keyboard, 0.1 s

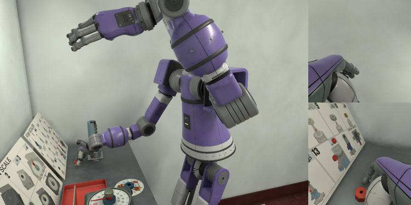R -458 647 1188, -48 86 -18, -34 0 94, 33, tips 18 13 112, 16 79 111, 6 43 74, -10 40 66. L -158 -28 610, -66 40 63, 68 -3 73, 96, tips 15 12 123, 21 -106 124, 4 -106 125, -13 -107 122. Base. Camera 648, 0 24 97, 100 1 0

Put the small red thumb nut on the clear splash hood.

R> f1 x6 thumb 0 3 0 index 0 -5 -3 middle 0 -1 -1 ring 0 0 -2
